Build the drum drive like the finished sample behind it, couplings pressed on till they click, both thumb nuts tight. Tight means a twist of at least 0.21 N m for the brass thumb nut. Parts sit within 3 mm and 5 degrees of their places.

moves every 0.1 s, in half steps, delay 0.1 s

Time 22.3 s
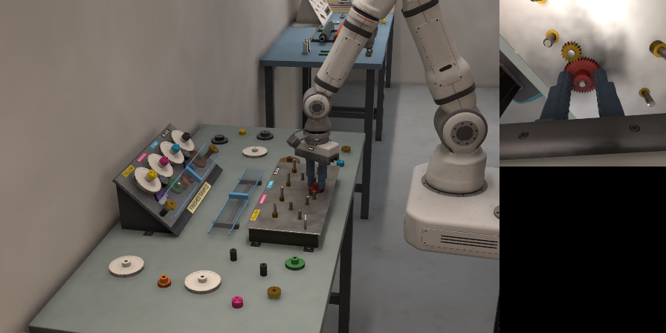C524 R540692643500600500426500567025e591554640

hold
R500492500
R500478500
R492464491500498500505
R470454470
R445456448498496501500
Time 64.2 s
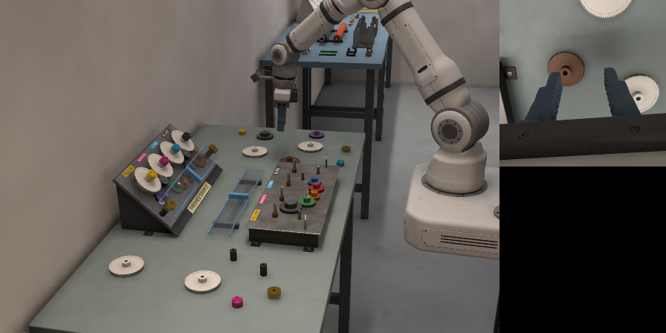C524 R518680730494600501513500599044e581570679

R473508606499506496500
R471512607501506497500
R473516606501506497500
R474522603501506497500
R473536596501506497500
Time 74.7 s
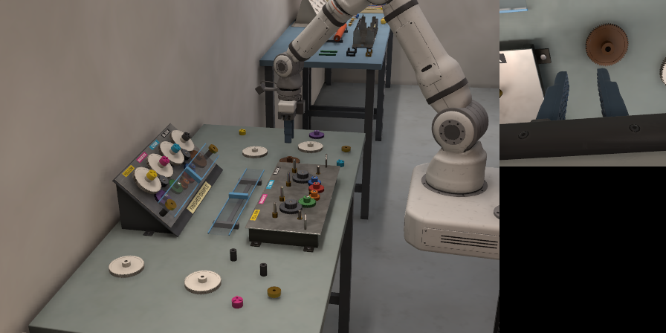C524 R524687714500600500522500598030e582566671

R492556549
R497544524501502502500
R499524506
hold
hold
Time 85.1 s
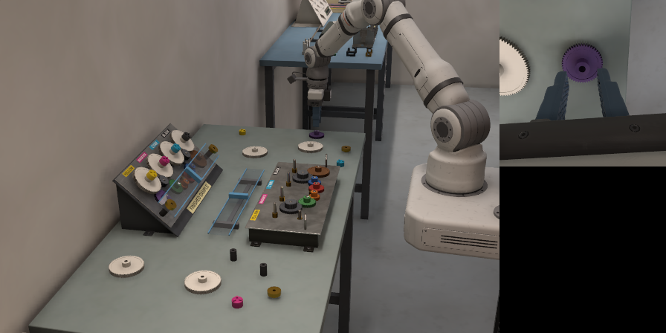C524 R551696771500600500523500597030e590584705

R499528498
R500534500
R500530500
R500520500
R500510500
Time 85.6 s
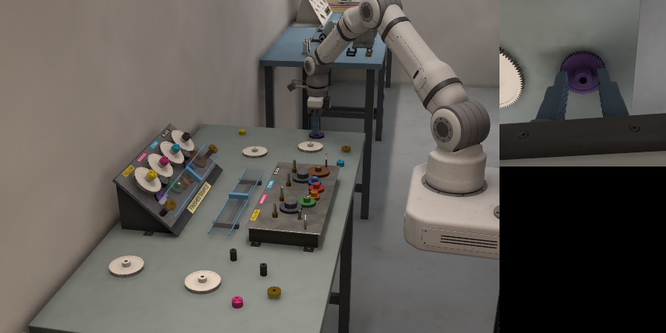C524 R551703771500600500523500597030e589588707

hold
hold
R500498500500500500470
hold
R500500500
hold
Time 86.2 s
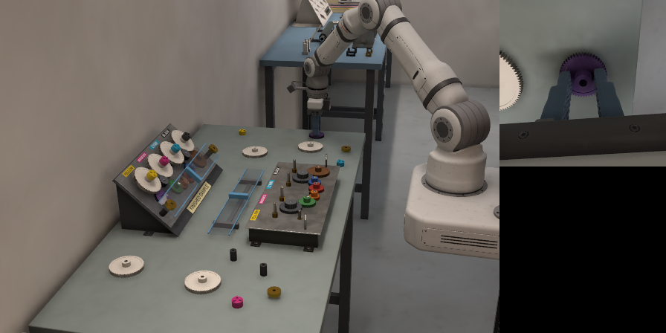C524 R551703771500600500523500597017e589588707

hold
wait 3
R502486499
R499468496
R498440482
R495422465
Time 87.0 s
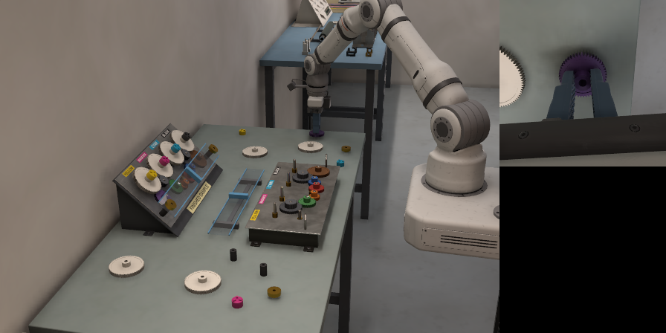C524 R551699770500600500523500597016e590584704

R493422440
R488434419
R485452404
R485464396
R484474392
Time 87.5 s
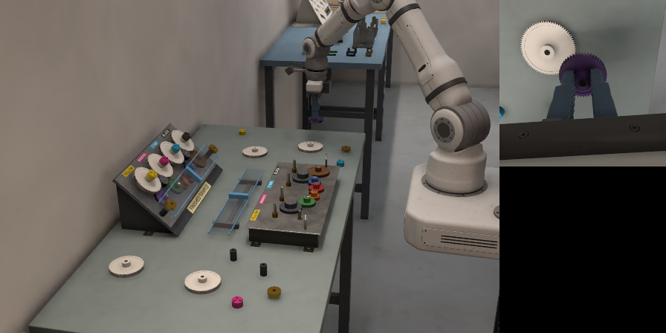C524 R548682751500600500523500597016e593568687

R484482392
R483488390
R483492390
R483496390500498500500
R483498390
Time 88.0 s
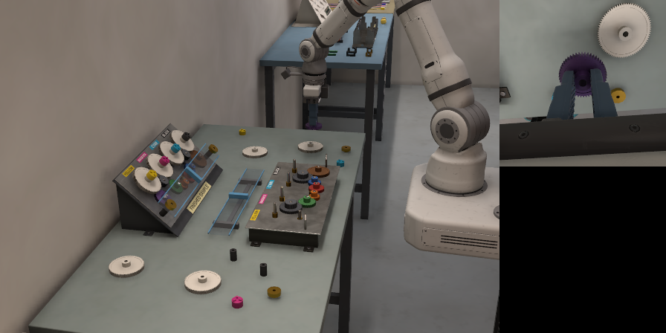C524 R544678722500600501523499597016e595559669

R483498390
R483498390
R483500390497498499500
R483500390
R481500392
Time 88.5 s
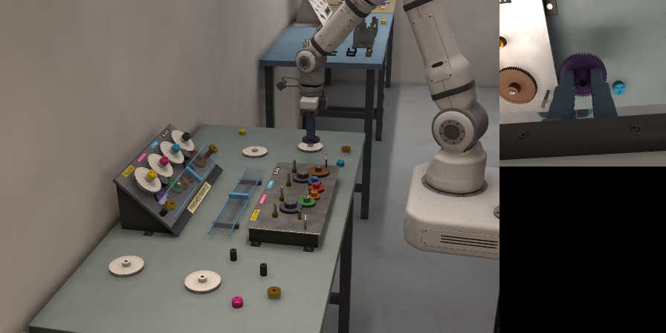C524 R540678692500600501521499598016e597554656

R483500390
R483500390
R483500390
R481498392
R481498392
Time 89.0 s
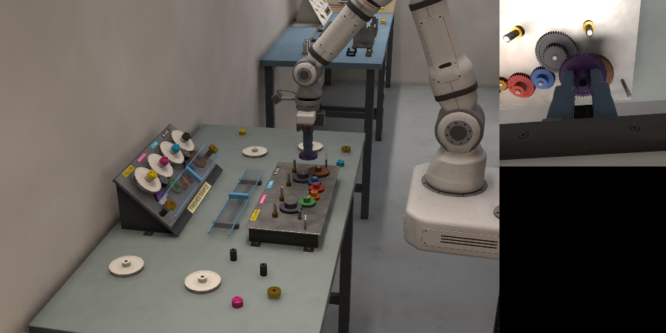C524 R536678663500600501521499598016e598552644

R481500392
R480502390
R480504390498498501500
R480504390
R480506390
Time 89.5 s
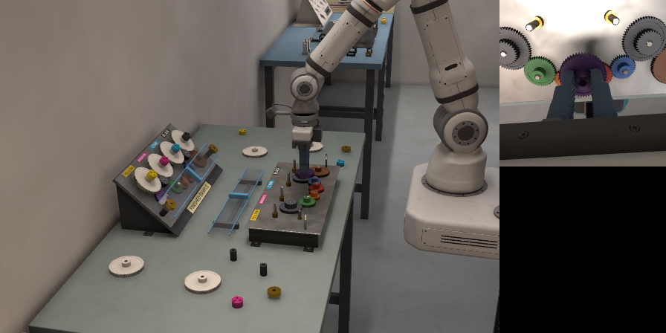C524 R531678631500600500521500598016e596552635

R481508392
R482514396
R483518405
R486522434
R492524467
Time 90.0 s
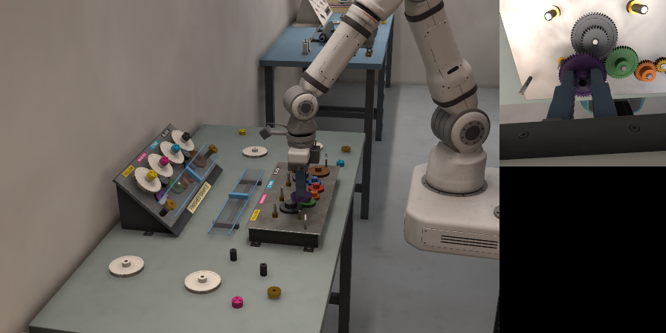C524 R528682607500600500520500598016e589556625

R497516488
hold
hold
hold
hold
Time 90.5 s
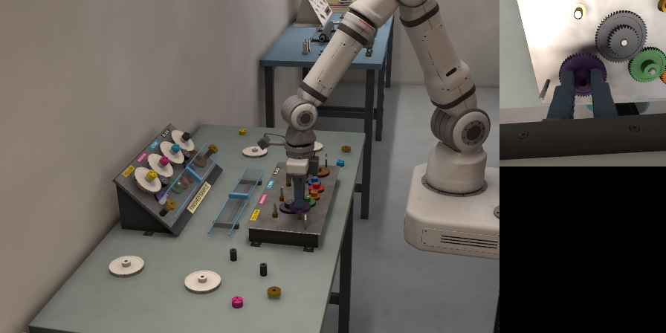C524 R527684604500600500520500598016e587557624

hold
R499500503
R499504503
R499506503
R500510500
R500510500
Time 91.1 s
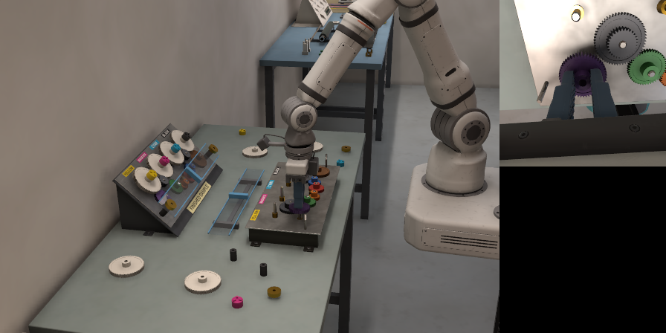C524 R527686605500600500521500598016e586557624

R500512500
R500512500
R500512500
R500510500
R500512500
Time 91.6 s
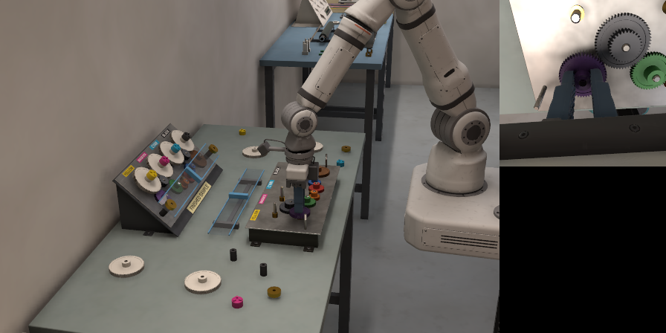C524 R527689605500600500520500598016e584558623

R500512500
R498512501
R500508500
R500504500
hold
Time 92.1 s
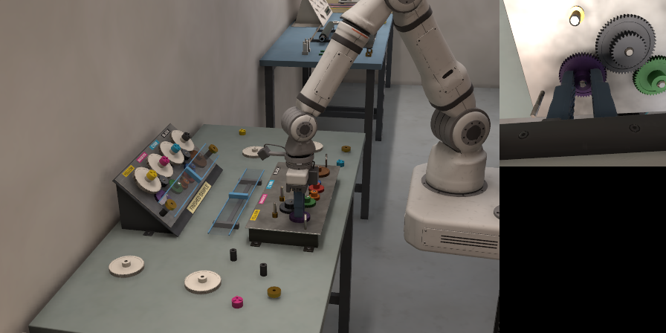C524 R527691605500600500521500598016e583559622

hold
R500502500500500500510
R500502500500500500509
hold
hold
R500496500
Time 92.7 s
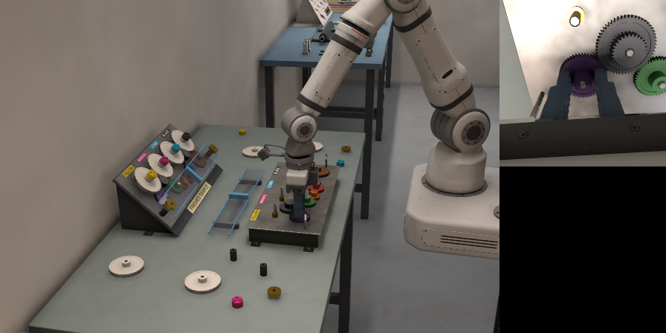C524 R527692605500600500521500598025e582559622

R500484500
R494472495500500500507
R471466476
R448470453
R430482437
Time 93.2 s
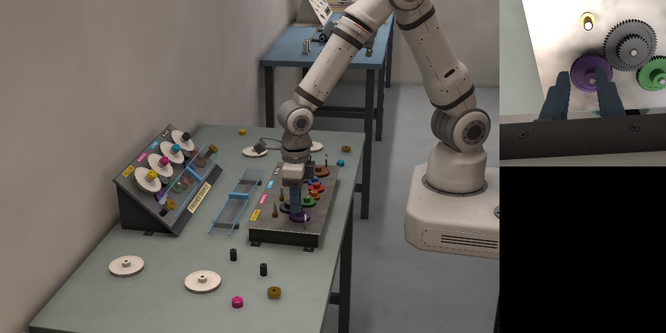C524 R521685600500600500521500598032e583559621

R423490429
R420496429
R420500429500502500500
R420504429
R420506426
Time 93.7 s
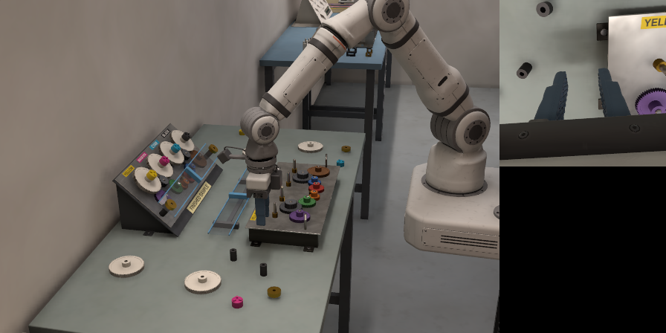C524 R500684581500600500521500598032e569571611

R420506426
R421510428498502501500
R421514431
R422520432
R429530435
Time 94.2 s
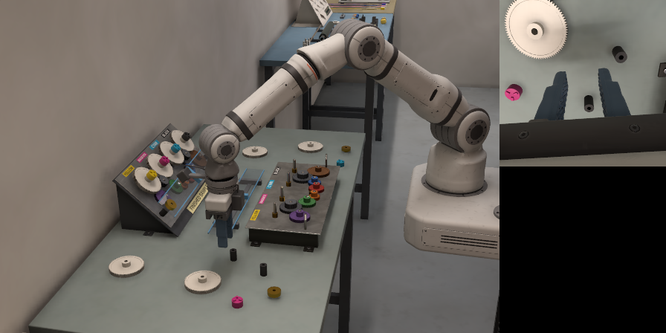C524 R478689560501600500522500597032e555590600

R438538445
R462538466
R483530485
R495514496499502503500
hold
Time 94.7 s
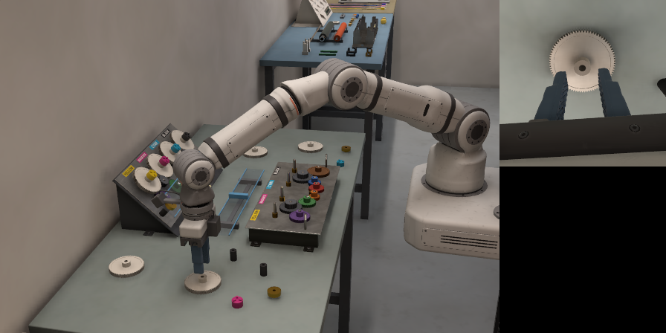C524 R471696553500600500523500597032e548605594

R500500500500500500500
hold
hold
R501514502
R501528502
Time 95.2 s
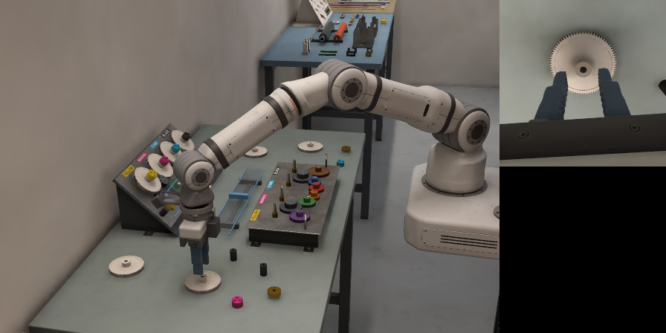C524 R471697553500600500523500597032e548606594

R500536500
R500532500
R500518500
hold
hold
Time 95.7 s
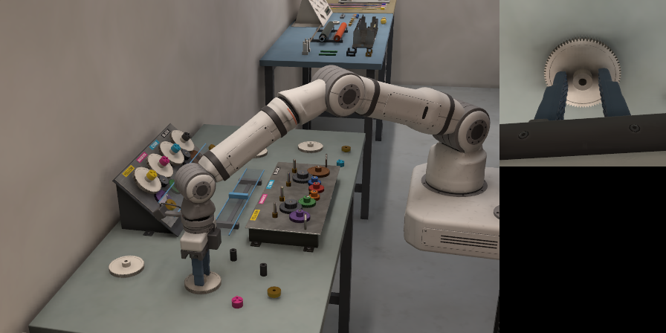C524 R471703553500600500523500597032e547609594

R500500500500500500468
hold
hold
hold
hold
hold
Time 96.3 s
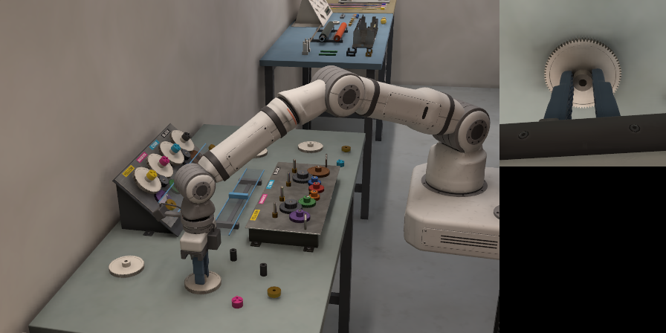C524 R471703553500600500523500597019e547609594

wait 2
R503486501
R504468502
R510444510
R519428524
R532424543
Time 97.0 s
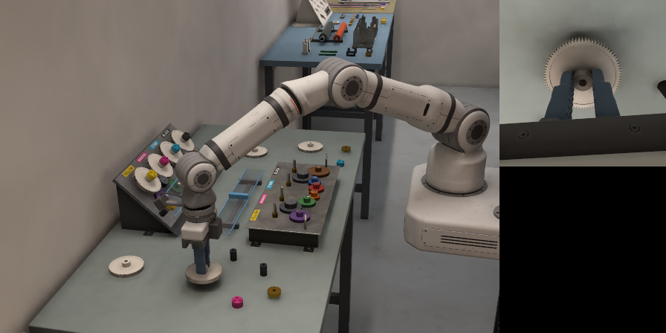C524 R473693556500600500523500597019e550601596

R545432559500502500500
R555446569
R559460576
R563472581
R564480582
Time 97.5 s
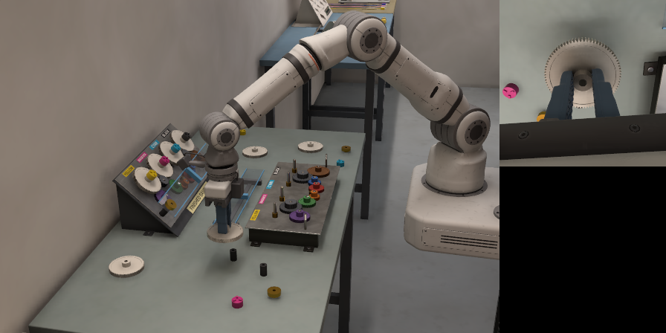C524 R486680574499600500524501597019e562578608

R564484582
R564488582
R565494584502502499500
R564498582
R560500577
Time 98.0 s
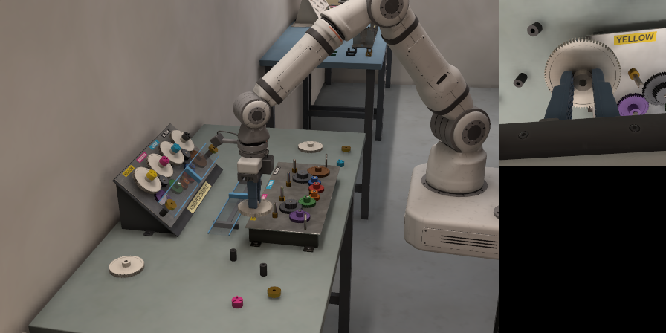C524 R503678597500600500525500597019e575564620

R555504569
R538510549
R521514527
R507510510
R501504502
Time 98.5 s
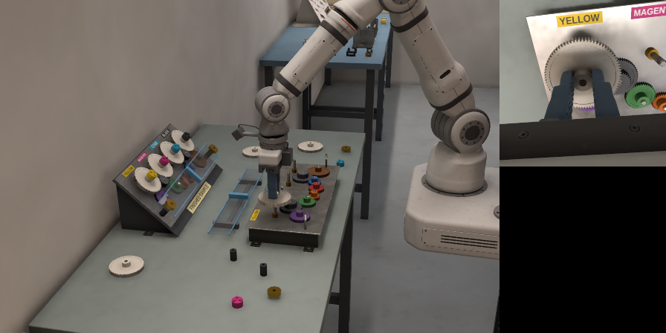C524 R512680608500600500525500597019e580560625

hold
hold
R500500500
R500502500
R500504500
R500508500
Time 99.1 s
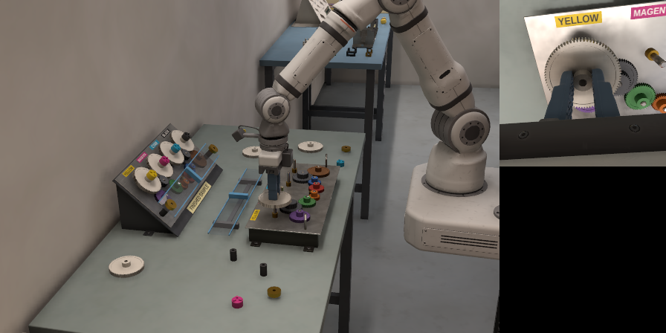C524 R512681608500600500525500597019e580560625

R500510500
R500510500
R500510500
R500512500
R500512500
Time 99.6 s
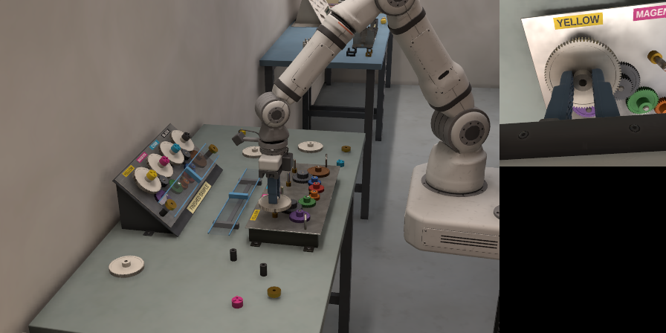C524 R512684608500600500525500597019e578562624

R500510500
R500510500
R500510500
R500512500
R500510500
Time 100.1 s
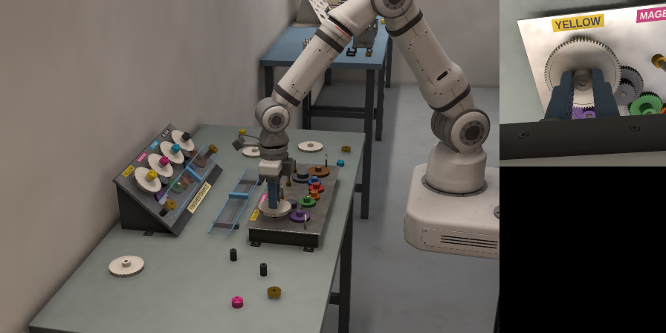C524 R512687608500600500525500597019e576563624

R500510500
R500510500
hold
R500502500
hold
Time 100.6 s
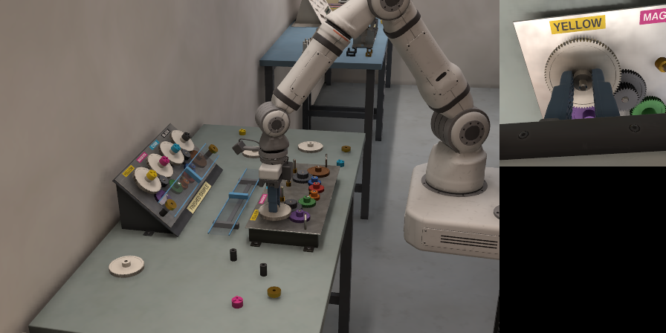C524 R512689608500600500525500597019e575563624

hold
R500500500500500500510
R500500500500500500508
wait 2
R500492500
R500476500
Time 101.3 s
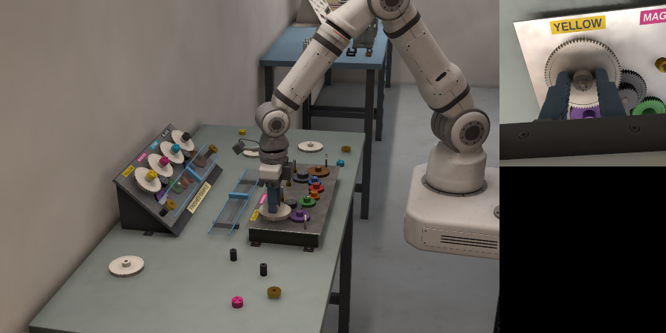C524 R512689608500600500525500597027e576563624

R483462492501498504505
R453456481501494509500
R424464470502492511500
R402482460502490511500
R392496455502490511500
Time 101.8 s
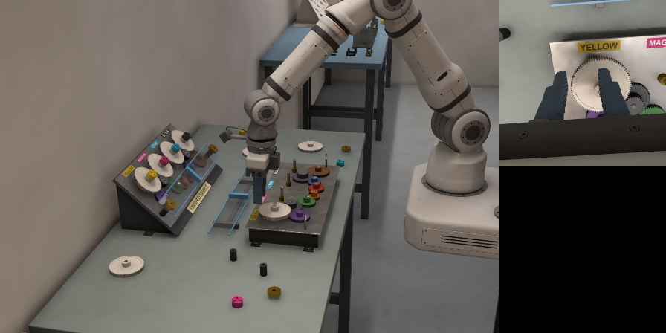C524 R497680602493600501519500598032e573565621

R389502455502488513500
R390500456501488516500
R392500455502488518500
R389502455502488518500
R389504455501486516500
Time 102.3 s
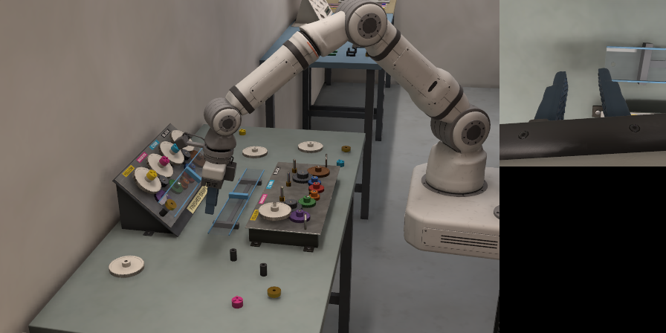C524 R468680590480598502509500600032e559579614

R389506455500486517500
R391510454500486517500
R391516454500488517500
R391522454500488517500
R398534458499488516500
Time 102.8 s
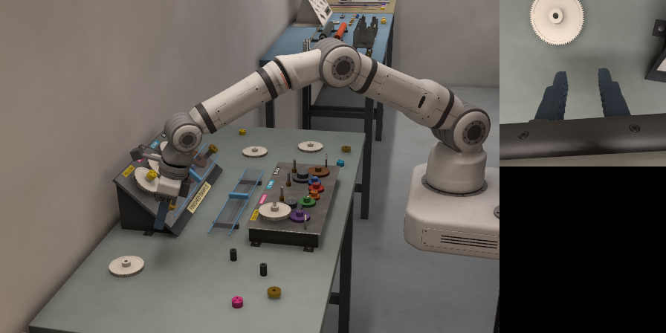C524 R439683577467594499497500600032e544603607

R412546463499490513500
R432552471499492513500
R460546484499492513500
R484530494498492511500
R494512499
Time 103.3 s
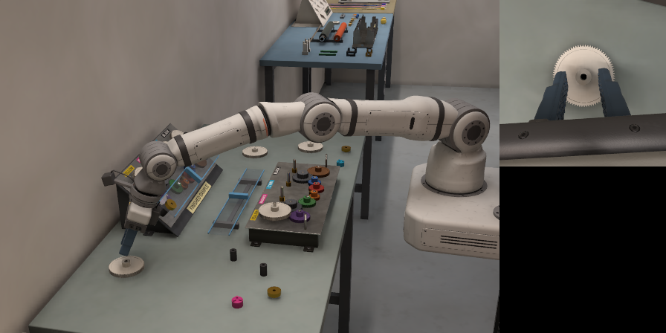C524 R425695571458590495489500599032e536627605

hold
hold
hold
hold
R500514500
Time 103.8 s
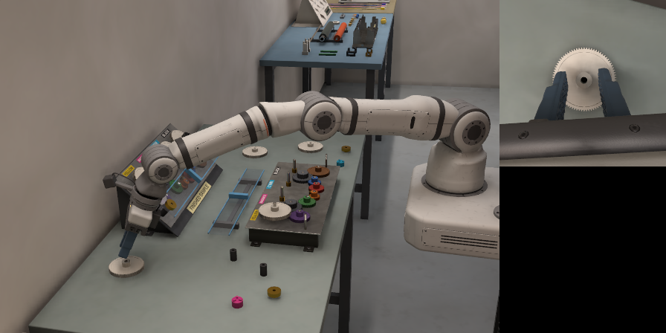C524 R424695571457590495488500599032e536627605

R500526500
R500534500
R500530500
R502518499
hold
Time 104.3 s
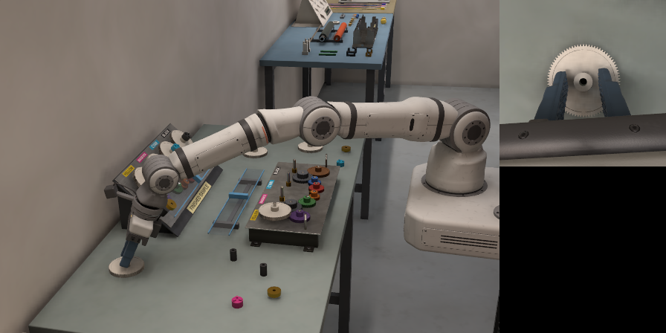C524 R424702571457590495488500599032e536630604

R500500500
R501500502500500500468
hold
hold
hold
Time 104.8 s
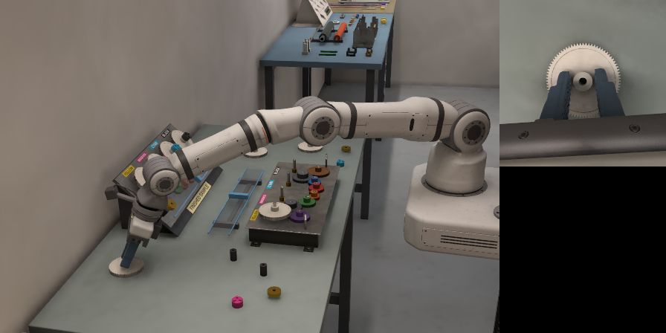C524 R425702571457590495488500599020e536630604

hold
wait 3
R500486500500502500500
R503468501500506500500
R513438508500510500500
R527418518500514500500
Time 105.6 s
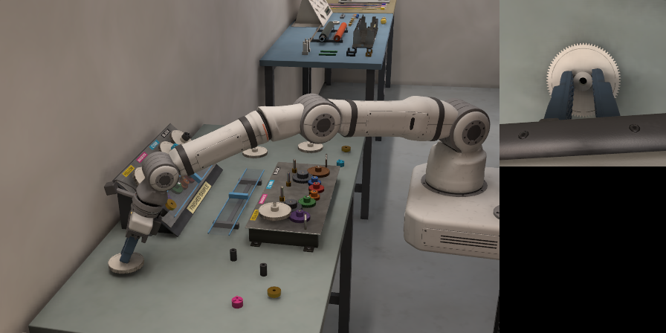C524 R425696571457590496492500600019e537624605

R548412530500516500500
R567426541502518499500
R581444551502518499500
R588458558502520499500
R592470560500522500500
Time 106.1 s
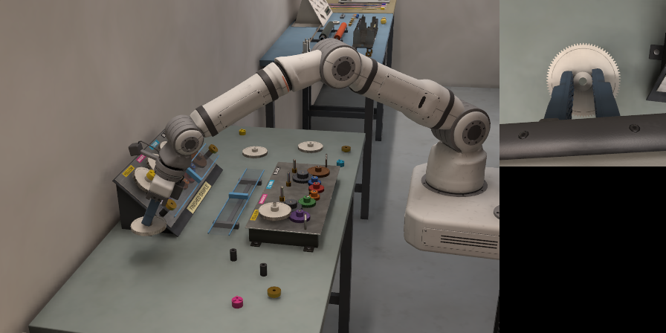C524 R443678583456590504508500600019e550591610

R594478559500522500500
R595486561501522497500
R595492561501524497500
R595496561502524499500
R597498560502524499500
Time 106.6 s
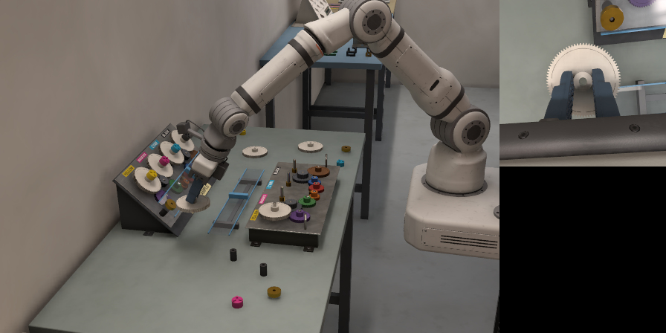C524 R468675599458590512529500596019e567571616

R597500560500524500500
R596502563500522500500
R595502561501522497500
R595502561501522497500
R595504561502520499500
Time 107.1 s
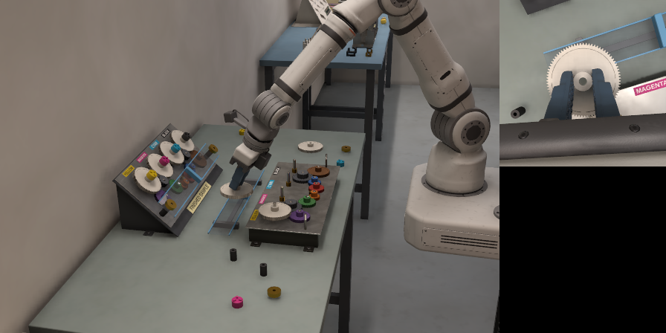C524 R496675617462590521549500587019e582559623

R594506559500520500500
R592508556500518500500
R583512550502516499500
R558516535502514499500
R531518520500512500500
